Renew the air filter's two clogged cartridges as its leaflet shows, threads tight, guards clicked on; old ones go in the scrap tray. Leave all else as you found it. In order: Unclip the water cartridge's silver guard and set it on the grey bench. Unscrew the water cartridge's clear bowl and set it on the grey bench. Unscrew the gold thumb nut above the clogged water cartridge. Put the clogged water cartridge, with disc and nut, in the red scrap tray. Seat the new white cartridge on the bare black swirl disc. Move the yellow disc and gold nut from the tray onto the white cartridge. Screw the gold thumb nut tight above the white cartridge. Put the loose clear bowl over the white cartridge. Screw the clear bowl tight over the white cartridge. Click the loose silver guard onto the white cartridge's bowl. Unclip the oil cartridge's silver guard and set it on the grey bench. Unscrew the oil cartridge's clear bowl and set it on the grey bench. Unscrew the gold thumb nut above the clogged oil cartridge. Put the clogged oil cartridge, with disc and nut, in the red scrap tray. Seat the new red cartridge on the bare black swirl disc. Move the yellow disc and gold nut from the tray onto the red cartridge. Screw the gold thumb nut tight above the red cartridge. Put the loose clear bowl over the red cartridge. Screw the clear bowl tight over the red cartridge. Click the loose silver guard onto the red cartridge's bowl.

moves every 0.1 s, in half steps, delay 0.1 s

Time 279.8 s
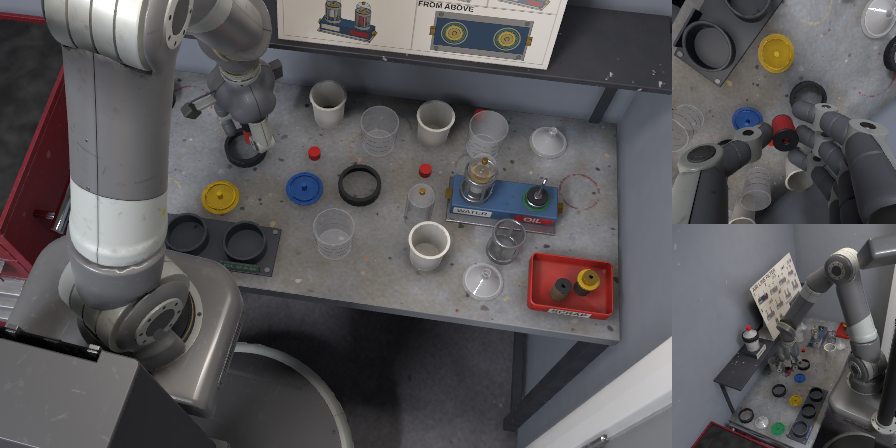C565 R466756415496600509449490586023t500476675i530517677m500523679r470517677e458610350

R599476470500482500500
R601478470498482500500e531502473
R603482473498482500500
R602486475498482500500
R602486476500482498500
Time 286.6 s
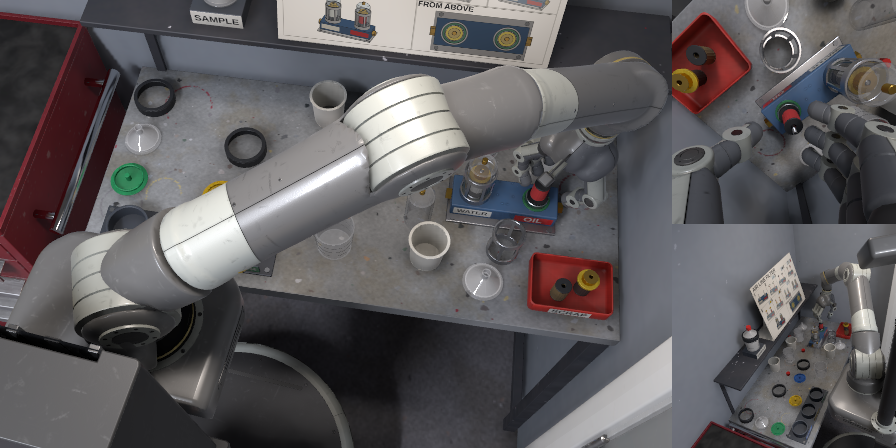C565 R591762391494599508437490577047t500463676i530534678m500534678r470534678e518649341

R510496447498534500500
R510498445498534500500
R512500447500534500500
R514502446500534500500
R518504448498534500500
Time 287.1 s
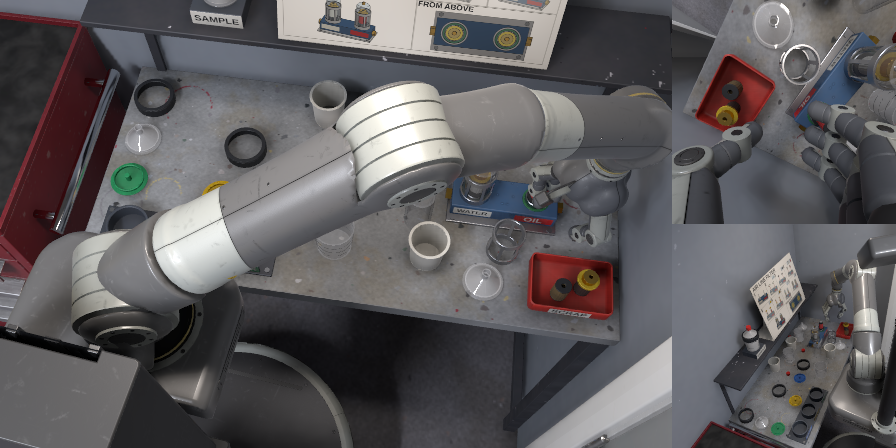C565 R594761377497600509465491593047t500463676i530534678m500534678r470534678e516645335

R519504451498534500500
R523508453498534500500
R527514454498534500500
R531520465500534502500
R531526473500534502500
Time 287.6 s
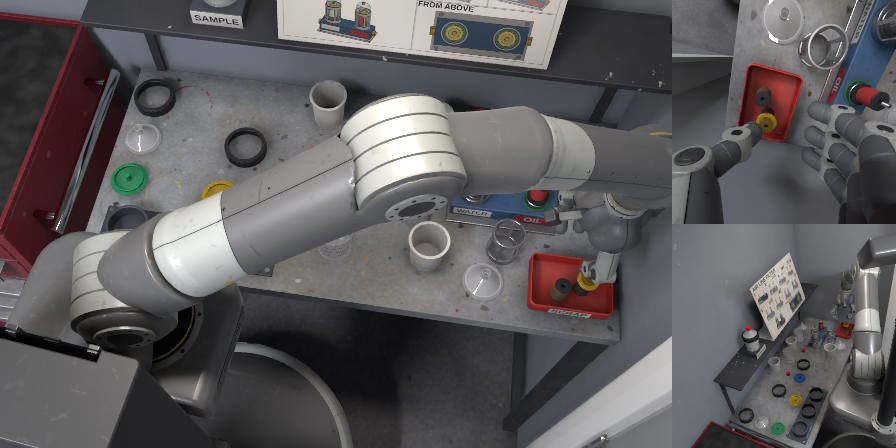C565 R600763363500600508498492600047t500463676i530534678m500534678r470534678e517646332

R527530485498532500500
R520530492498532498500
R511526496498534498500
R504520499498532500500
R502512500500520500500
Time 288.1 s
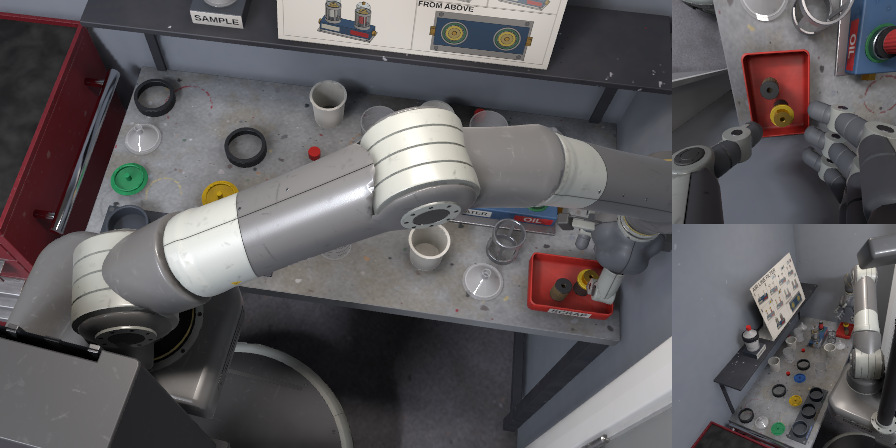C565 R606771359502600507530493595047t500463676i530534678m500534678r470534678e522653334

R500504500
hold
hold
R498518502t500501500m500499500
R498538502498500500500t500504499i500498500m500498500r500499500
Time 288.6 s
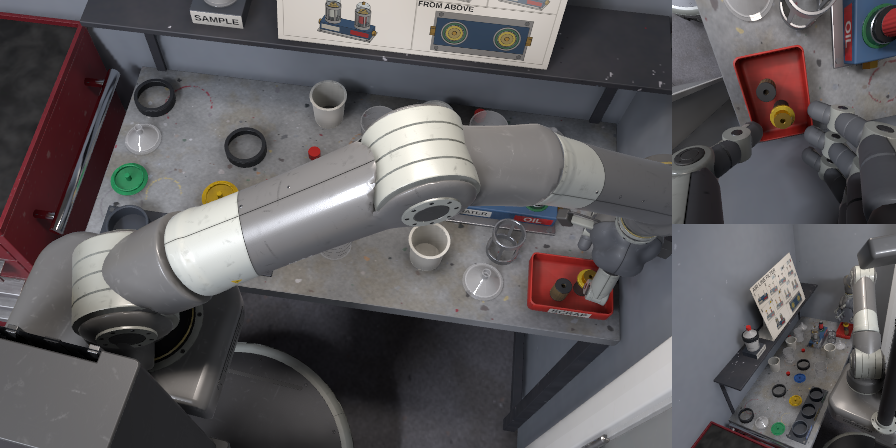C565 R607772359502600507538493592047t500463676i530534678m500534678r470534678e522653335

R500548500t500501500i500500501m500499500r500501500
R500544500i500499500r500499500
R498536500
R500522500
R500510500
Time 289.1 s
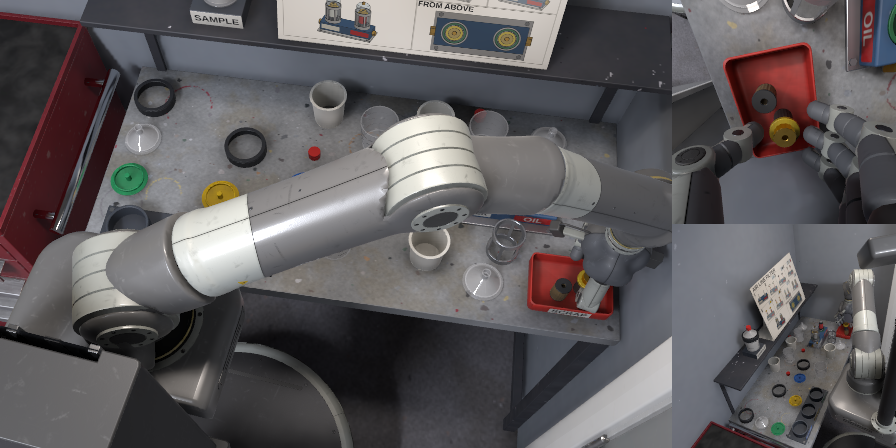C565 R606783359502600506538494592044t500465676i530533678m500533678r470533678e525659336

R500502500
hold
Rt500504500i500496500m500496500r500497500
Rt500510500i500490500m500495500r500490500
Rt500505500i500495500m500495500
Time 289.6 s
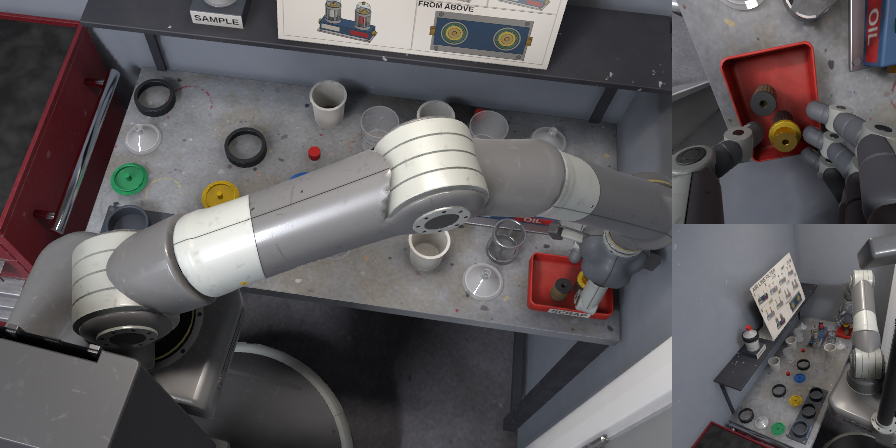C565 R606785359503600506538494592041t500466676i530531678m500531678r470532678e525660336

Rt500505500i500495500m500495500r500496500
Rt500501500i500499500m500499500r500501500
Rt500504499i500498499m500498499r500501500
Rt500507498i500498499m500497499r500498500
Ri500497499r500497499
Rt500507498m500495499
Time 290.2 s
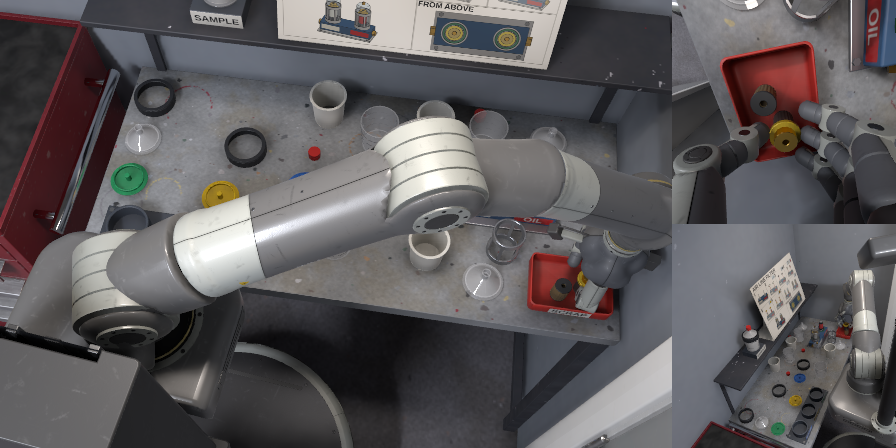C565 R606785359503600506538494592033t500473676i530524677m500529678r470525678e525660336

Ri500498500m500494499r500498500
Ri500498500m500493498
Rm500492498
Rr500498500
Rt500506499i500499500
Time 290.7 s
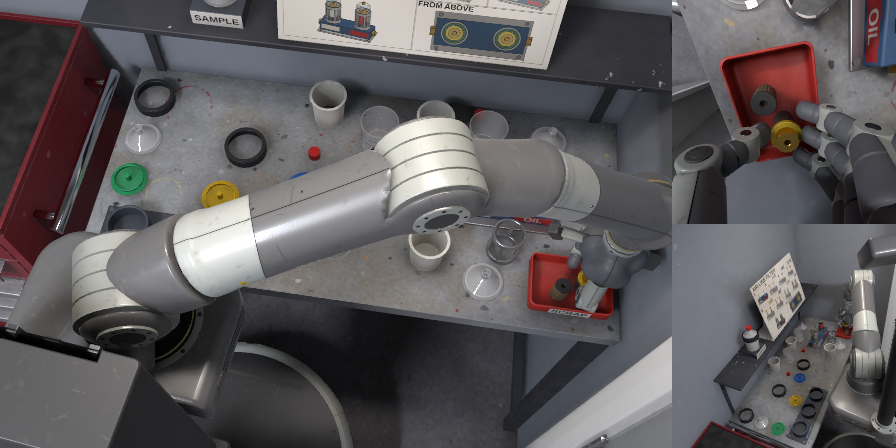C565 R606785359503600506538494592032t500474675i530521677m500529678r470522677e525660336

hold
hold
R498492500
R498484500500496500500t500506498i500499500m500491498r500499500
R498478500500484500500
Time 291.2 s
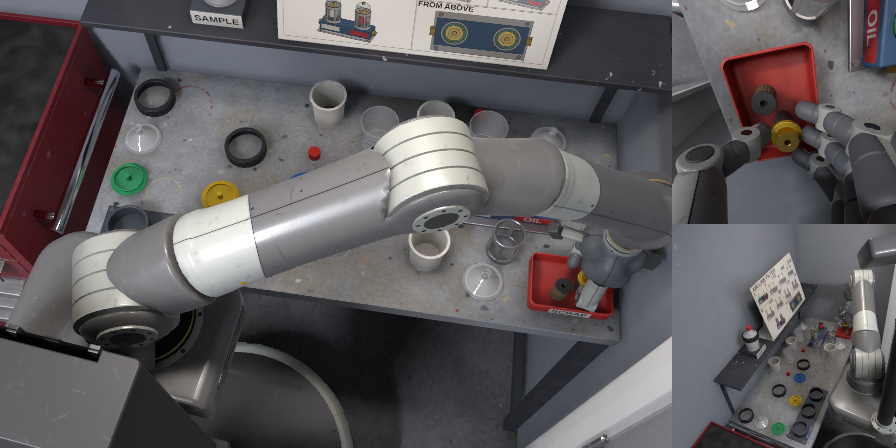C565 R606783359503600506538494592032t500474676i530521677m500530678r470521677e525660336

R496478501500472500500
R491476502500466500500
R487472504500466500500
R482468507500466500500
R480472510500466500500
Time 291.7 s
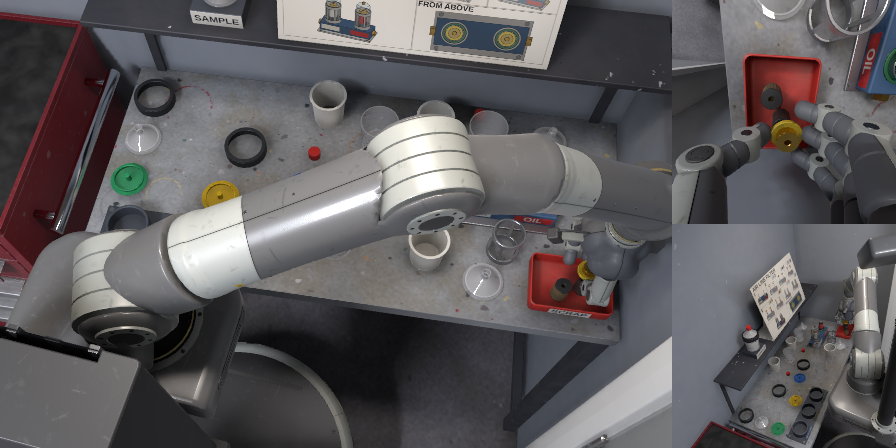C565 R604777360501600506511494599032t500474676i530520677m500530679r470520677e523655334

R483474515500466500500
R483478517500466502500
R484478519500466502500
R484480521500466500500
R485482526500466500500
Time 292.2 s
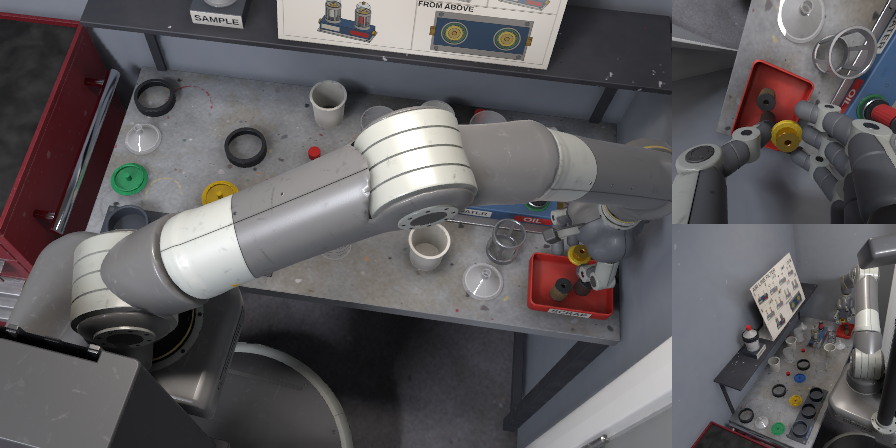C565 R599770364499600506478494597032t500474676i530520677m500530679r470520677e520650332

R487482528500466500500
R488484530500466500500
R488486530500466502500
R489488528500466502500
R490488531500466500500
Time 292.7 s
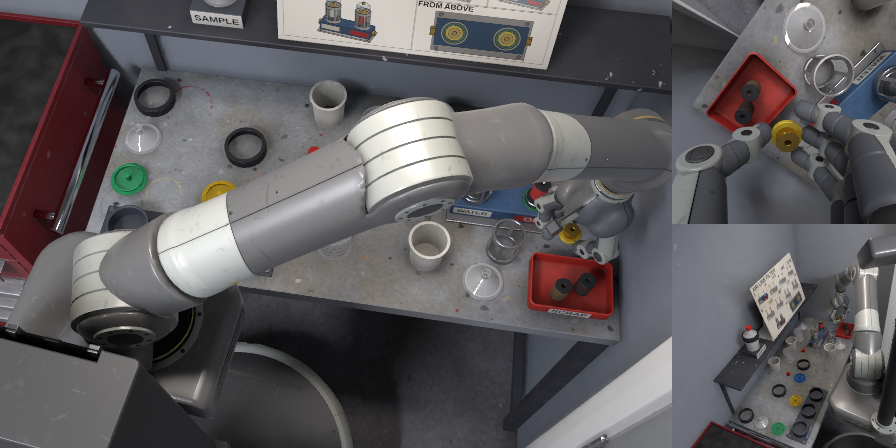C565 R596766372497600505447494585032t500474676i530520677m500530679r470520677e519648334

R492488533500466500500
R492488533500466500500
R492492533500466500500
R492492533500464500500
R491492535500466500500
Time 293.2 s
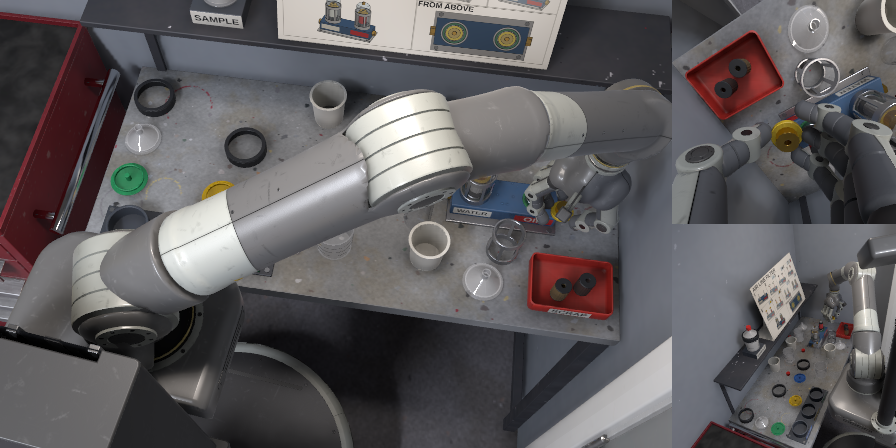C565 R593763381495600504422494562032t500474676i530520677m500530679r470520677e519649336

R494492533500466500500
R494494533500466500500
R494496533500466500500i500499500m500490498
R493498535500466500500
R494498533500466500500
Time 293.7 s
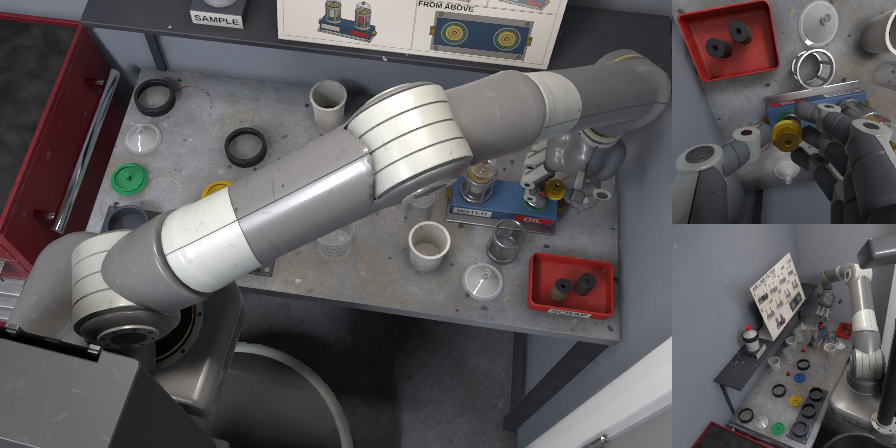C565 R591761390494600502406494533032t500474676i530520677m500530679r470520677e519651340

R494498533502466500500
R494502531500466500500
R498508524500466500500
R499510516500468500500
R499506508500480500500
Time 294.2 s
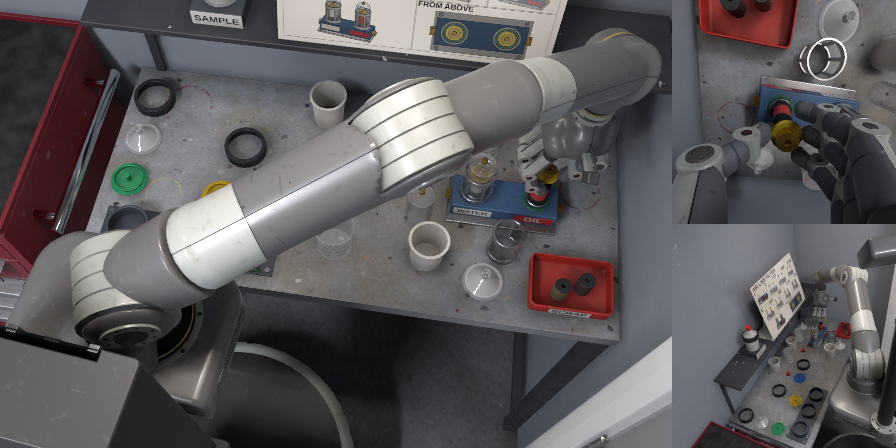C565 R590762398493600500400493501032t500474676i530519677m500530679r470520677e520655344

hold
hold
hold
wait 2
R503510496
R507518495
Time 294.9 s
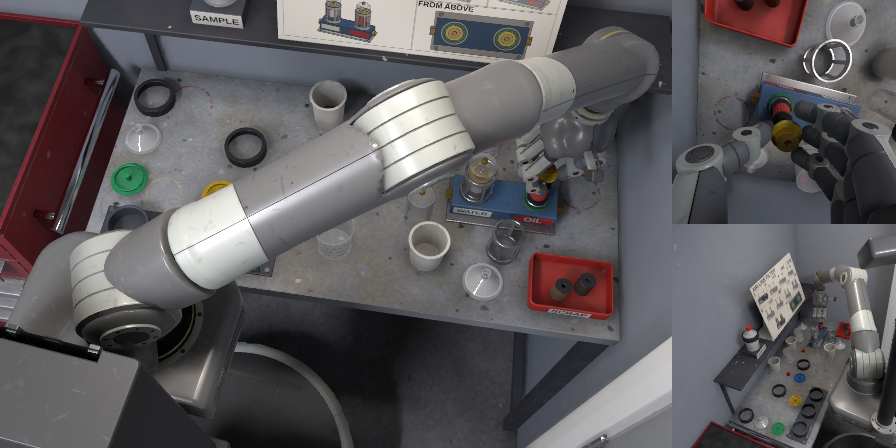C565 R590763399494600500400494495032t500474676i530519677m500530679r470520677e521656345

R505520497
R502516500
R498514500
R498514500
R500516500t500506499m500489497
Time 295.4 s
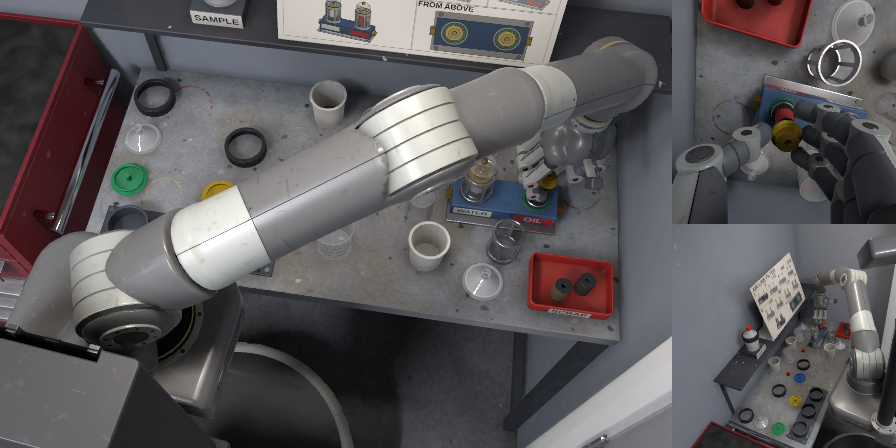C565 R591768398493600500400493495032t500474676i530519677m500530679r470520677e522658345

R500516500
hold
hold
Rt500505499m500491498
R500500500t500504499i500501500
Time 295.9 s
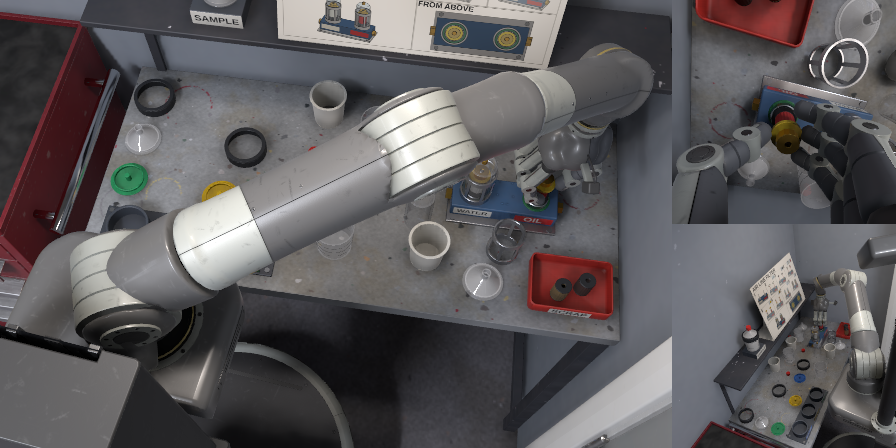C565 R591771398494600500400494495032t500474676i530519677m500529679r470520677e523660345

Rm500492498r500501500
Rt500503499
Ri500501500m500493498
R500500498
Rt500505499m500491498
Rt500506498i500499500r500499500
hold
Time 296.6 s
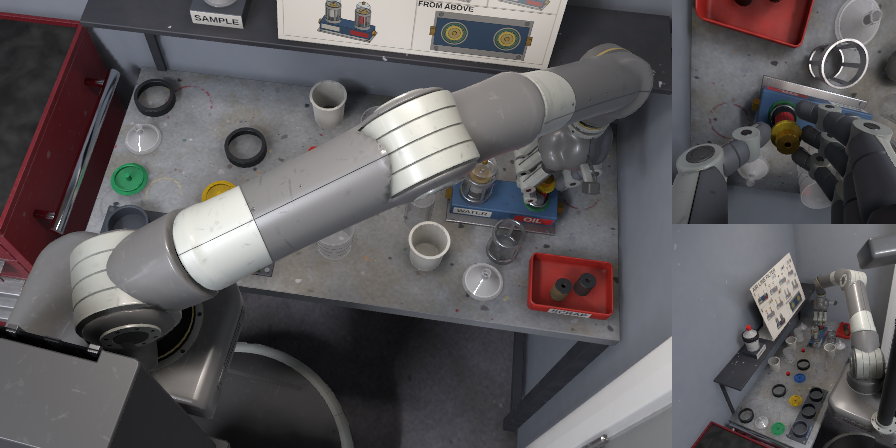C565 R591771398494600500400494495032t500474676i530520677m500529679r470521677e523660345

hold
R498500500t500503499m500495499
R496500499t500499500i500501500m500499500r500501500
R496500499t500498500i500503500m500501500r500502500
Rt500497500i500504500m500503500r500504500
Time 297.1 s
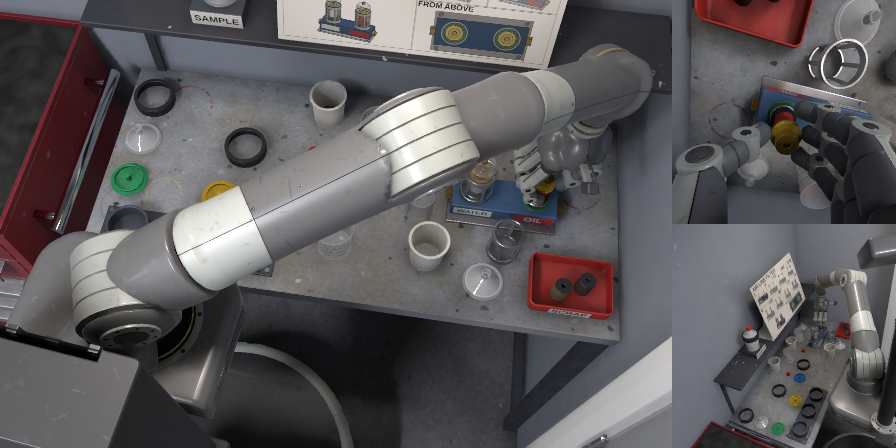C565 R590771398494600500400494495033t500473676i530520677m500530679r470520677e523660345

Rt500496500i500505500m500504500r500505500
Rt500494500i500507501m500504500r500507501
Rt500496500i500507501m500500499r500506501
Rm500498500
R500490502t500511499i500491500m500490499r500491500
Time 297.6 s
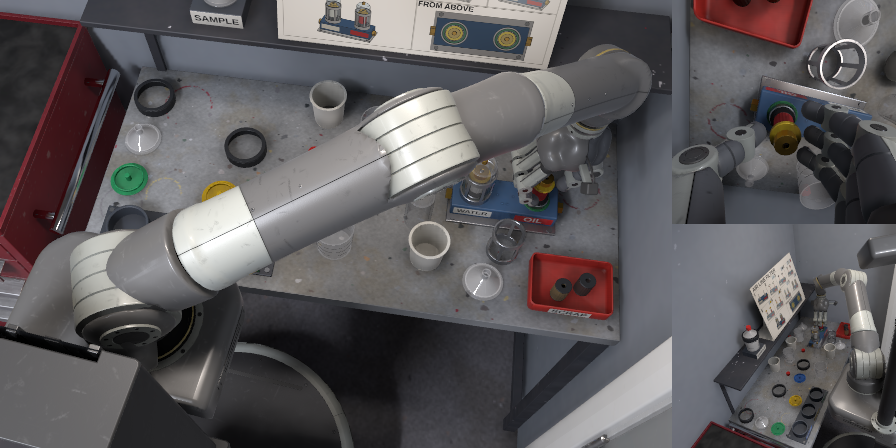C565 R590771398494600500400494495042t500467676i530528678m500533678r470528678e523659345

R498476502t500513500i500489500m500487500r500488500
R498474502500500498500t500513500i500488500m500487500r500488500
R500486502t500499500i500495500m500489500r500494500
R502496500t500502499i500501500m500498499r500499500
Rt500506498i500500499m500497498r500499499
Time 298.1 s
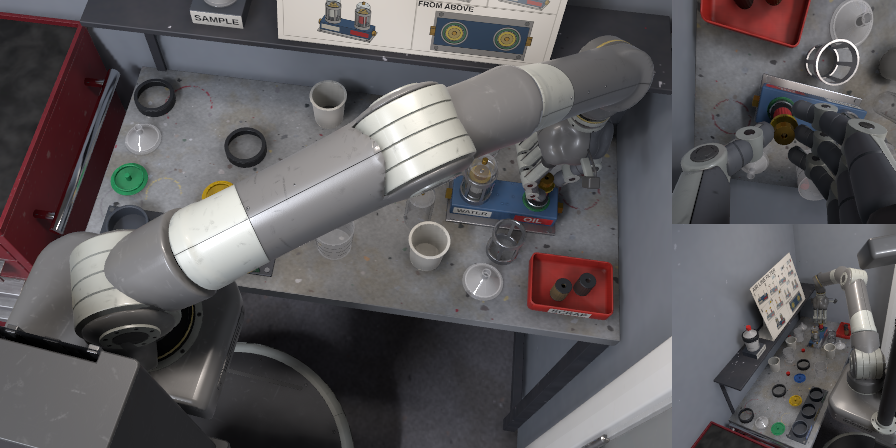C565 R590767398494600500400494495022t500476677i530517678m500522680r470516678e522657345

Rt500511497i500498499m500495497r500497498
R502500500t500512496i500495498m500492497r500496498
Rt500510496i500496499
Rt500509497m500490497r500497500
Rm500489497r500498500
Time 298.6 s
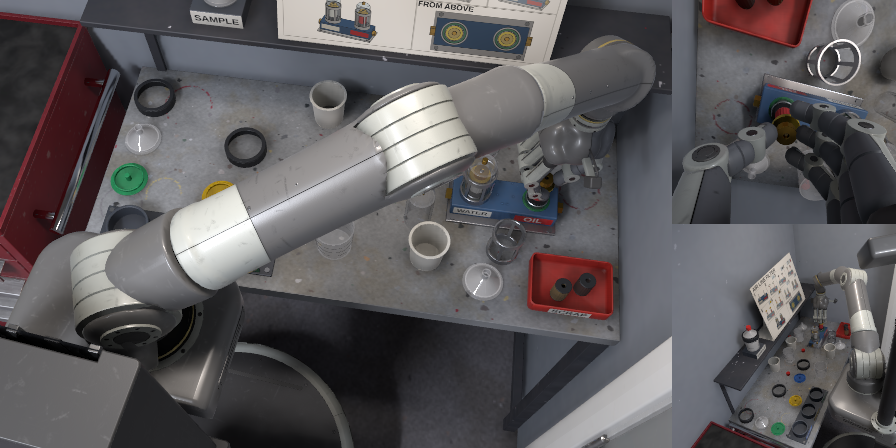C565 R591767398494600500400494495020t500480675i530514676m500524679r470513676e522657345

R498498500500522500500i500499500
R498500498500562500500
R498500498500590500500e494488499
R496500497500598500500
R496500497500598500500
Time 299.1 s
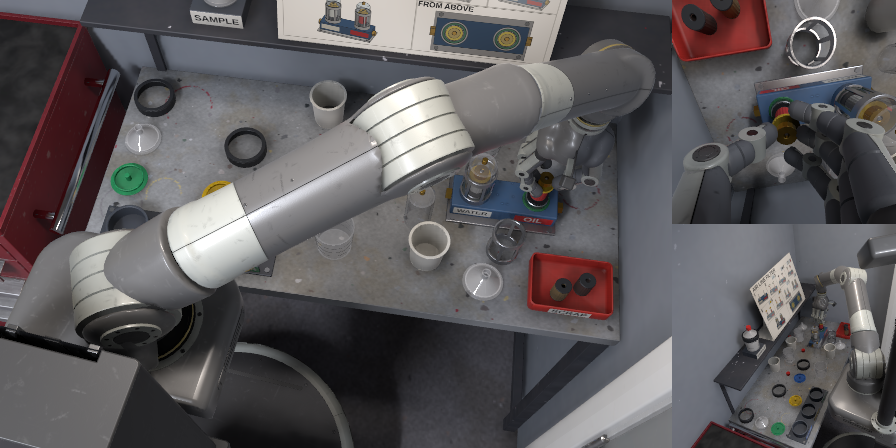C565 R590767398495600503410494544020t500481675i530513676m500524679r470512676e521656345

R498500498500600500500
R498500498500600500500
R498500498500598500500
R498500500500598500500
R498500500500598500500i500499500m500487496r500499500
